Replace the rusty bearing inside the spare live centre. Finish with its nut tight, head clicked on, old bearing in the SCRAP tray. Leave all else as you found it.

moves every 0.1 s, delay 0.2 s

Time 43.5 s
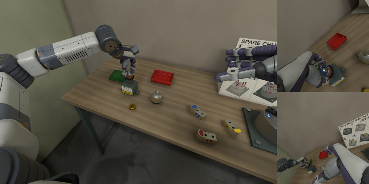C543 R546534311428542556561499579096t515488623i521606624m504606625r487607622l472604602e627567247 L486587385500600500452500412038t515480624i524427626m507427625r490460566l479461560e399552329

Lt502474493i498513496m499510496r500499498l500500498
Lt503465489i498517495m499514494r500500497l501500497
Lt503467490i498517495
Li498518495m500514495r500500497l501499497
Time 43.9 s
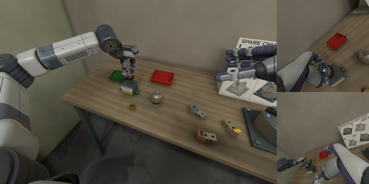C543 R546534311428542556561499579096t515488623i521606624m504606625r487607622l472604602e627567247 L486587385500600500452500412035t515480624i524430625m506430625r490460566l479461559e399552329

Lr500500497
Lt503468489l500500498
Lr500500497l500500498
hold
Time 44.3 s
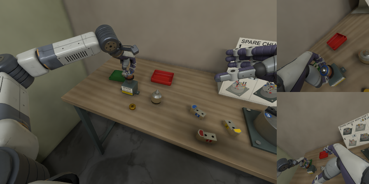C543 R546534311428542556561499579096t515488623i521606624m504606625r487607622l472604602e627567247 L486587385500600500452500412033t515479624i524430625m506431625r490460562l479460555e399552329

L500499500r500499497l500499498
L500493500
L500487500
L501481500t504466488i497520494m499516494r500499498l500499498
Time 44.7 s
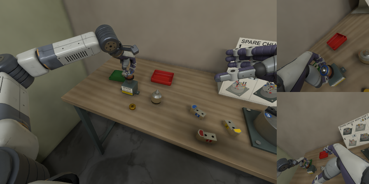C543 R546534311428542556561499579096t515488623i521606624m504606625r487607622l472604602e627567247 L486587385500600500452500412033t514478624i524430625m506430625r490459558l478459553e399552329

L500478499t505462486i497522493m499518493
L499479497500501500500t505458483i497524492m499520492r500499499e501490500
L497482495t504465488i497520494m500517494r500498499
L491492482t504464487i497520494
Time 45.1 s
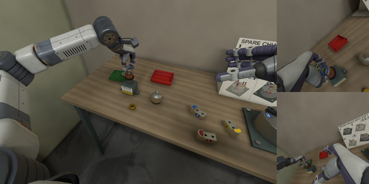C543 R546534311428542556561499579096t515488623i521606624m504606625r487607622l472604602e627567247 L486580385500600501452500412033t515478624i524430625m506430625r490459556l478458551e400551330

L485506467t505460484i496522493m499519493
L482523461t506456481i496525492m498521491
L482536462
L485544467i497525491
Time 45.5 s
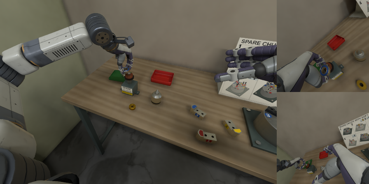C543 R546534311428542556561499579096t515488623i521606624m504606625r487607622l472604602e627567247 L482579376500600501452501413033t514478624i524430625m506431625r490457556l478458551e395549326

L487547470t505459483i498524492m501519492
L489549474t503467488i499520494m501515494
L491549478t503468489i499519494m501514494
L494542485
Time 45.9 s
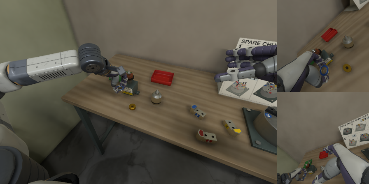C543 R546534311428542556561499579096t515488623i521606624m504606625r487607622l472604602e627567247 L475597362500600501452500413033t515478624i523430626m505431625r490457556l478458551e385554316

L496532492
L498521498
L500512500t502475493i498514496m500511496
L500506500t501491499i499505499m500504499
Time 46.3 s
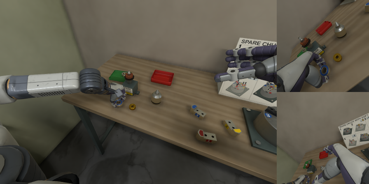C543 R546534311428542556561499579096t515488623i521606624m504606625r487607622l472604602e627567247 L473614356500600500451500413033t515479624i524430626m506431625r490457556l478458551e381558312

Lt500501500i500499500m500499500
Lt500503500i500497500m500497500
Lt500504499i500495500m500495500
Lt500507500i500491500m500490500r500502504l500502504
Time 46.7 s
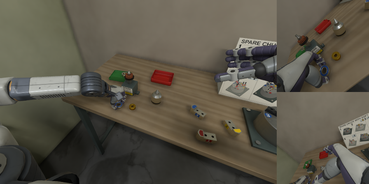C543 R546534311428542556561499579096t515488623i521606624m504606625r487607622l472604602e627567247 L473616357500600500451500413037t515481625i524429626m506429625r490457556l478458551e381558312

Lt500505500i500493500m500493500l500501503
Lt500502500i499497500m500497500r500502507l501502506
Lt500499500r500500504l501501503
Lr500500502l500500503
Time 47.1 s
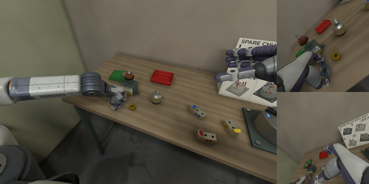C543 R546534311428542556561499579096t515488623i521606624m504606625r487607622l472604602e627567247 L473616357500600500451500413051t515487624i524421626m506421625r490459559l478460554e381558312

Lr500500502l500500502
Ll501501502
Lr500500502l501501502
Lr500500502
L500494500
L501484500
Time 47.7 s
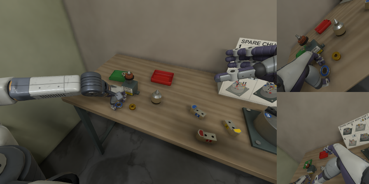C543 R546534311428542556561499579096t515488623i521606624m504606625r487607622l472604602e627567247 L473616357500600500451500413049t515486624i523421626m506421625r490459564l479461559e381558312

L501470502t500499500
L502456505e502489504
L505448511t501497500i500502500m500501500e506488509
Re500500500 L508446517t501492499i500504499m500504499r500500499l500499499e512488515
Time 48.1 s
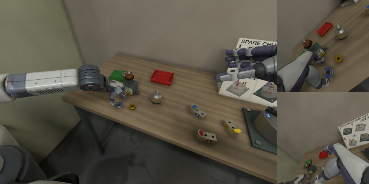C543 R546534311428542556561499579096t515488623i521606624m504606625r487607622l472604602e627567247 L473607357500600500452500413049t515486624i523421626m506421625r490459566l479461559e381557312

L511451524t500499500i500501500m500501500r500501501l500499500e518489520
L515455532l500500501e523487524
L518464539e528489527
L521475545
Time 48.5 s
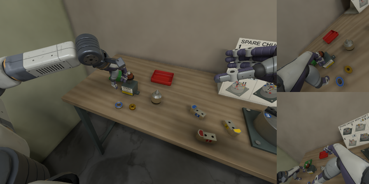C543 R546534311428542556561499579096t515488623i521606624m504606625r487607622l472604602e627567247 L477585365500600500451500413043t515481624i523423625m506423625r490460566l479461559e385552317

L519490542t500501500
L513509530
L507521517
L503525507
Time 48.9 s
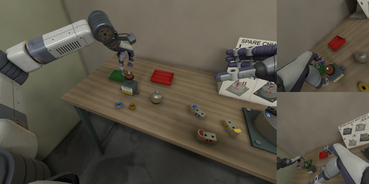C543 R546534311428542556561499579096t515488623i521606624m504606625r487607622l472604602e626567247 L485577382500600500451499413046t515484624i523422626m506423625r490460567l479461560e397549328

L500524501
L499523499
L500516500
L500508500
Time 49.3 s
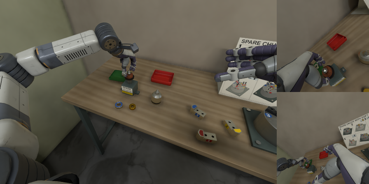C543 R546534311428542556561499579096t515488623i521606624m504606625r487607622l472604602e627567247 L486587385500600500451500413046t515484624i523422626m506423625r490460567l479461560e399552329

hold
hold
Lt500495500i500506500m500505500
hold
Lt500495500i500506500m500505500
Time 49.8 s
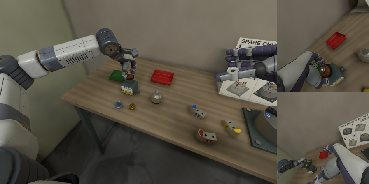C543 R546534311428542556561499579096t515488623i521606624m504606625r487607622l472604602e627567247 L486590385500600500451500413046t515484624i523422626m506423625r490460567l479461560e399553329

Lt500496500i500506500m500505500
Lt500496500i500502499m500505500
Lt500501500m500505500
Lt501491499i500507499m500503499r500499499l500500499
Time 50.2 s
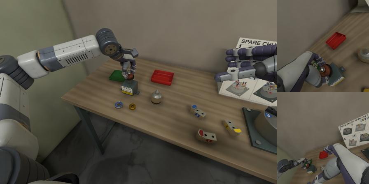C543 R546534311428542556561499579096t515488623i521606624m504606625r487607622l472604602e627567247 L486590385500600500451500413036t515479624i524429626m506429625r490460567l479461560e399553329

Lt502473492i499515496m499511495r500500497l500500498
Lt504458483i497522493m499518491l501500497
Lt505455480i497524492m499520491r500500497
Li497525491m500521491r500500497l501499497
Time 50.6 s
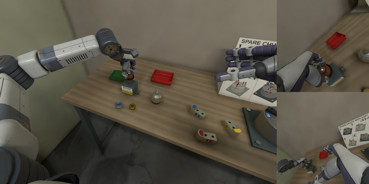C543 R546534311428542556561499579096t515488623i521606624m504606625r487607622l472604602e627567247 L486590385500600500451500413032t515478624i524431625m506431625r490460565l479461559e399553329

Lr500500497
Lr500500497l500500498
Lt506457480r500500497l500500498
hold
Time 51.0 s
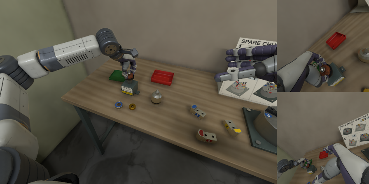C543 R546534311428542556561499579096t515488623i521606624m504606625r487607622l472604602e627567247 L486590385500600500451500413030t514477624i526431625m507431625r491460561l479460555e399553329

L500499500r499499497l500499498
L500493500
L500487500
L501482500t507457480i494525491r500499499l500499499
L501481500
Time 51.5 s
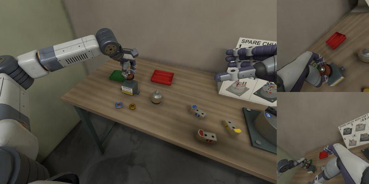C543 R546534311428542556561499579096t515488623i521606624m504606625r487607622l472604602e627567247 L486590385500600500451500413030t514476624i526431625m507431625r490460558l479460552e399553329

L501480499
L501479499r500499499l500499499e502491501
L502481501500501500500e502491501
L506485504500504500500
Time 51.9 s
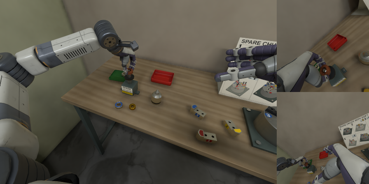C543 R546534311428542556561499579096t515488623i521606624m504606625r487607622l472604602e627567247 L486582385500600500451500413031t516477624i523430625m507431625r490459557l478459552e400551330

L519493513500509500500
L534501521499514500500
L543509526500517500500
L546515527500518500500
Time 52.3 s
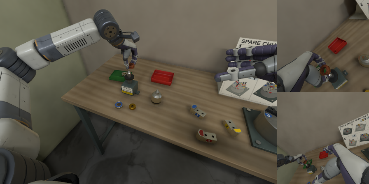C543 R546533311428542556561499579096t515488623i521606624m504606625r487607622l472604602e627567247 L490576387500600501446501416031t516477624i523430625m507431625r490458556l478458551e404548332

L545519526500518500500
L544522526500519500500e548507516
L543524526501519500500
L542526526501518500500
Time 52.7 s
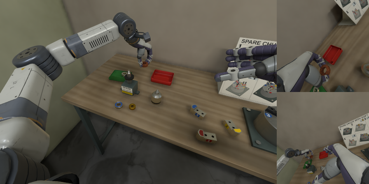C543 R546534311429542556561499579096t515488623i521606624m504606625r487607622l472604602e627567247 L508582398500600499426499432031t516477624i523430625m507431625r490458556l478458551e421551340

L540528524501518499500
L536529522501517499500
L526528516501514500500
L516522509501510500500
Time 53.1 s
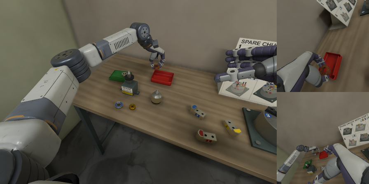C543 R546534311429542556561499579096t515488623i521606624m504606625r487607622l472604602e627567247 L526592409500600499411500454031t516477624i523430625m507431625r490458556l478458551e444556345

L507514504
L502506502500502500500
L500502501500501500500
hold
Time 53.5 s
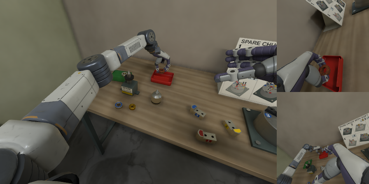C543 R546534311428542556561499579096t515488623i521606624m504606625r487607622l472604602e626567247 L534602413500600500405500468031t516477624i523430625m507431625r490458556l478458551e461559344

hold
hold
hold
L500506502t504456480r500499500
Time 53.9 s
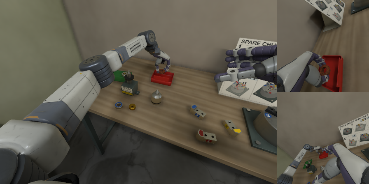C543 R546534311428542556561499579096t515488623i521606624m504606625r487607622l472604602e627567247 L534602413500600500405500469031t516477624i523430625m507431625r490458556l478458551e462559343

L500514504
L501519503
L500520501
L500517500
L500513500
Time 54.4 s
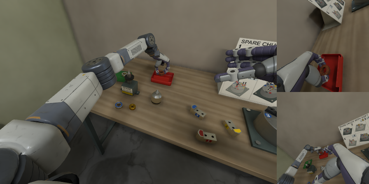C543 R546534311428542556561499579096t515488623i521606624m504606625r487607622l472604602e627567247 L534607414500600500405500469031t515477624i523430625m507431625r490457556l478458551e464561343

L500510500
L500508500t503466488i498519495m499516494
L500505500t501488497i500507498m499506498
Lt500501500i500499500m500499500
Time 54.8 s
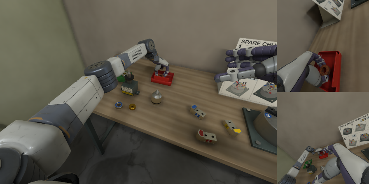C543 R546534311428542556561499579096t515488623i521606624m504606625r487607622l472604602e627567247 L534613415500600500405500469031t515477624i523430625m507431625r490457556l478458551e465564342

Lt500503500i499497500m500497500
Lt500504500i499495500m501495500
Lt500508500i500491500m500491500r500500503l501502502
Lt500505500i500494500m500494500r500501504l501503504
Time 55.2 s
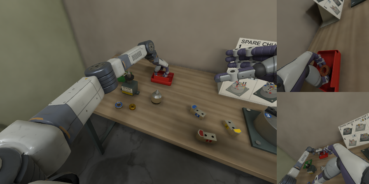C543 R546534311428542556561499579096t515488623i521606624m504606625r487607622l472604602e627567247 L534615415500600500405500469036t515480624i523428626m507429625r490457556l478458551e465565342

Lt500502500i500499500m499498500r500502507l500501504
Lt500498500i500502500r500501504l500501503
Lr499499503
Lr500500502l500500502
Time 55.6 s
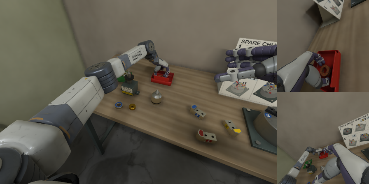C543 R546534311428542556561499579096t515488623i521606624m504606625r487607622l472604602e627567247 L534615415500600500405500469048t515485624i523421626m507422625r490459560l479460554e465565342

Lr500500502l500500502
hold
Lr500501501l500500502
L500496500r500501501
L500487500r500501501l501500501
L497479500l501500501
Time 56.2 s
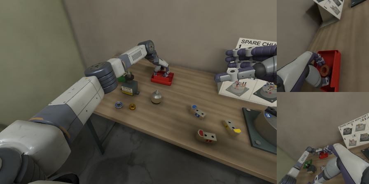C543 R546534311428542556561499579096t515488623i521606624m504606625r487607622l472604602e627567247 L534615415500600500405500469045t515483624i523423626m506423625r490459565l478461558e465565342

L491475501
L479477503t500501500i500499500m500499500e478489504
L464482506e467490504
L453487508
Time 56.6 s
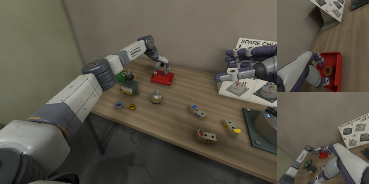C543 R546534311428542556561499579096t515488623i521606624m504606625r487607622l472604602e627567247 L532607415500600500405500469045t515483624i523423626m506423625r490460566l479460559e463562343

L449491508
L448495508
L450498507
L449500507500499500500
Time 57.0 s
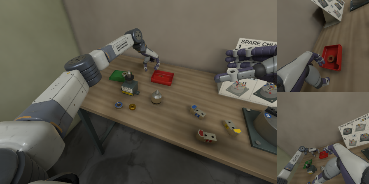C543 R546534311428542556561499579096t515488623i521606624m504606625r487607622l472604602e627567247 L515601418500600500405500469047t515484624i523422626m506422625r490460566l479460559e448560345

L449502508
L449505508
L452510508
L459513507
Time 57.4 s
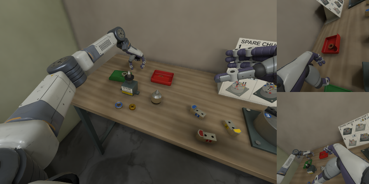C543 R546534311428542556561499579096t515488623i521606624m504606625r487607622l472604602e627567247 L493601421500600500405500468047t515484624i523422626m506422625r490460566l479460559e435561343

L475513504e491500498
L487511502e496501499
L494507501
hold
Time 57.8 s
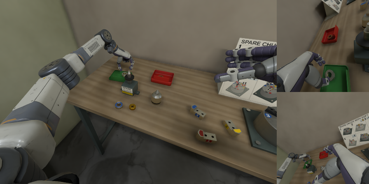C543 R546534311428542556561499579096t515488623i521606624m504606625r487607622l472604602e627567247 L477606424500600500405501468047t515484624i523422626m506422625r490460566l479460559e429562342

hold
L500500500
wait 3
L499508500
L499516499
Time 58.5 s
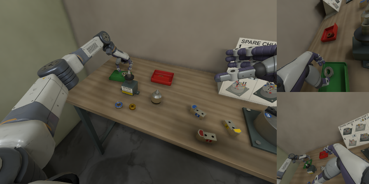C543 R546534311428542556561499579096t515488623i521606624m504606625r487607622l472604602e627567247 L475607424500600500405500468047t515484624i523422626m506422625r490460566l479460559e428563342

L499520499
L500516500
L500510500
hold
